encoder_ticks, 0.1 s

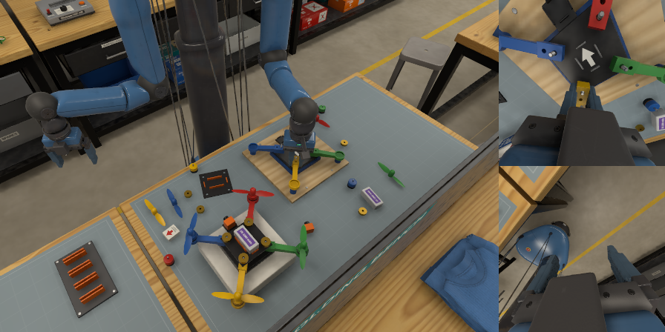R joints 67 -9 121 0 -112 -57, 191 -480 910, 0 0 -100, -17 -98 0, 94. L joints -4 -11 114 0 -103 159, 365 196 862, 0 0 -100, 41 91 0, 21. Torso joints 748. Base. Camera 989 -162 1720, -59 19 -78, 30 95 0
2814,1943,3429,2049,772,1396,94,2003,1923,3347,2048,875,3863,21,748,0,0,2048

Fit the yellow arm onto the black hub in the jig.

2814,1943,3429,2049,772,1396,94,2003,1922,3337,2048,887,3863,0,748,0,0,2048
